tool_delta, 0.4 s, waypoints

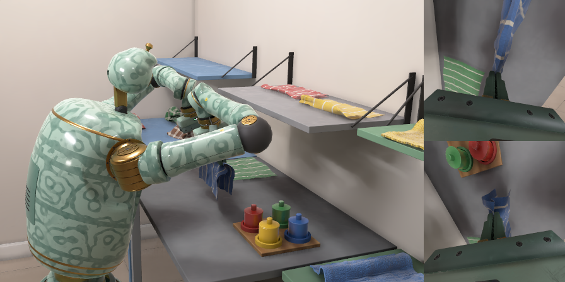R 34 451 1437, 28 95 11, -90 30 -32, 2. L -26 451 1603, 29 95 10, -89 30 -33, 2. Base. Camera 1408, 0 26 97, 100 -1 0

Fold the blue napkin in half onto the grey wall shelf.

R498497492500501500498 L501497492500499500499 B500500500
